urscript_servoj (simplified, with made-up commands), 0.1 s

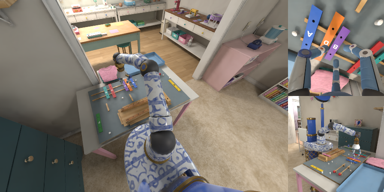R joints 23 62 46 63 -42 71 -70, 658 -12 68, 0 0 -100, 0 100 0, 46, tips 0 -31 147, 27 15 147, -27 16 147. Torso joints 464. Base. Camera 6 117 720, 53 -27 -80, -46 -89 0
servoj([0.3978, 1.0795, 0.8025, 1.0966, -0.7348, 1.2371, -1.2236])
rq_move(173)
set_thumb([0.000, -0.031, 0.147])
set_index([0.027, 0.015, 0.147])
set_middle([-0.027, 0.016, 0.147])
set_torso([0.464])
set_base([0.000, 0.000, 0.0000])

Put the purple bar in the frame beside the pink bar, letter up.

servoj([0.3918, 1.0938, 0.7934, 1.0955, -0.7383, 1.2225, -1.2126])
